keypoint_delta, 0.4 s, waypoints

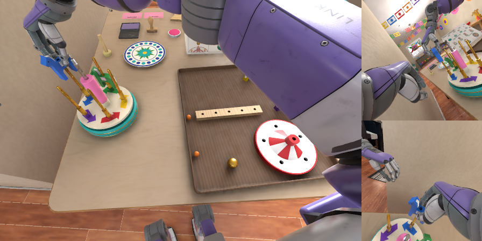R -330 258 344, -8 97 -24, -96 -1 28, 15, tips 15 32 125, 21 63 125, 4 61 125, -13 59 122. L -472 296 207, 10 87 49, -17 50 -85, 10, tips 15 -34 125, 21 -60 126, 4 -59 125, -12 -60 122. Base. Head -18 59. Camera 1205, 0 86 51, 100 0 0

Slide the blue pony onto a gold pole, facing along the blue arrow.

R500530500487501504515501496t498521492i500488496m501493497r501496498 L500500500499502496501498504t500500500i500500500m500500500r500500500 B500500500
